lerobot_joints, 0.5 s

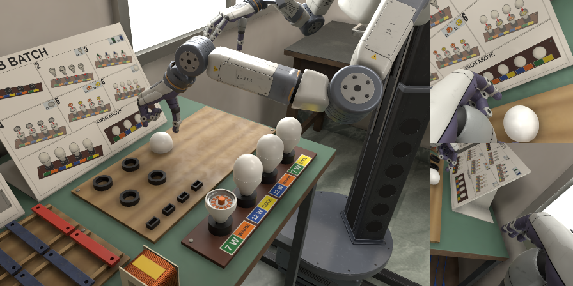R joints 10 30 -32 133 15 -67 22, 465 -83 987, 30 16 -94, 83 44 34, 96, tips 15 -12 123, 21 106 124, 4 106 125, -13 107 122, -28 104 102. L joints 31 36 -26 86 44 -63 1, 627 284 899, -1 0 -100, -95 31 0, 45, tips 15 -6 124, 15 -88 126, 6 -44 74, -10 -40 66, -21 -39 59. Torso joints 783. Base. Camera 489 1061 1358, 0 -84 -55, -100 -1 1
{"right_j1.pos": 9.8, "right_j2.pos": 30.3, "right_j3.pos": -31.6, "right_j4.pos": 133.1, "right_j5.pos": 15.2, "right_j6.pos": -66.8, "right_j7.pos": 21.5, "right_grip.pos": 100, "right_thumb_x.pos": 15.0, "right_thumb_y.pos": -12.1, "right_thumb_z.pos": 123.1, "right_index_x.pos": 21.1, "right_index_y.pos": 105.7, "right_index_z.pos": 124.2, "right_middle_x.pos": 4.0, "right_middle_y.pos": 106.3, "right_middle_z.pos": 125.3, "right_ring_x.pos": -12.5, "right_ring_y.pos": 106.7, "right_ring_z.pos": 121.6, "right_little_x.pos": -28.1, "right_little_y.pos": 104.4, "right_little_z.pos": 102.2, "left_j1.pos": 30.7, "left_j2.pos": 36.3, "left_j3.pos": -26.4, "left_j4.pos": 85.7, "left_j5.pos": 43.8, "left_j6.pos": -63.5, "left_j7.pos": 0.5, "left_grip.pos": 46, "left_thumb_x.pos": 14.9, "left_thumb_y.pos": -6.1, "left_thumb_z.pos": 124.2, "left_index_x.pos": 14.7, "left_index_y.pos": -87.6, "left_index_z.pos": 125.6, "left_middle_x.pos": 6.3, "left_middle_y.pos": -43.7, "left_middle_z.pos": 74.2, "left_ring_x.pos": -9.8, "left_ring_y.pos": -39.8, "left_ring_z.pos": 65.6, "left_little_x.pos": -21.2, "left_little_y.pos": -38.6, "left_little_z.pos": 59.2, "t1.pos": 782.8, "forward.pos": 0.0, "left.pos": 0.0, "turn_left.pos": 0.0}

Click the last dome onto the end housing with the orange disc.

{"right_j1.pos": 9.7, "right_j2.pos": 30.3, "right_j3.pos": -31.6, "right_j4.pos": 133.0, "right_j5.pos": 15.3, "right_j6.pos": -66.7, "right_j7.pos": 21.5, "right_grip.pos": 100, "right_thumb_x.pos": 14.9, "right_thumb_y.pos": -12.0, "right_thumb_z.pos": 123.1, "right_index_x.pos": 21.1, "right_index_y.pos": 105.6, "right_index_z.pos": 124.3, "right_middle_x.pos": 3.9, "right_middle_y.pos": 106.3, "right_middle_z.pos": 125.3, "right_ring_x.pos": -12.6, "right_ring_y.pos": 106.7, "right_ring_z.pos": 121.6, "right_little_x.pos": -28.1, "right_little_y.pos": 104.3, "right_little_z.pos": 102.2, "left_j1.pos": 30.7, "left_j2.pos": 35.6, "left_j3.pos": -26.6, "left_j4.pos": 84.9, "left_j5.pos": 43.1, "left_j6.pos": -62.6, "left_j7.pos": 0.4, "left_grip.pos": 46, "left_thumb_x.pos": 14.7, "left_thumb_y.pos": -6.6, "left_thumb_z.pos": 124.2, "left_index_x.pos": 14.7, "left_index_y.pos": -87.8, "left_index_z.pos": 125.6, "left_middle_x.pos": 6.3, "left_middle_y.pos": -43.7, "left_middle_z.pos": 74.3, "left_ring_x.pos": -9.9, "left_ring_y.pos": -39.8, "left_ring_z.pos": 65.8, "left_little_x.pos": -20.9, "left_little_y.pos": -38.6, "left_little_z.pos": 59.2, "t1.pos": 782.8, "forward.pos": 0.0, "left.pos": 0.0, "turn_left.pos": 0.0}
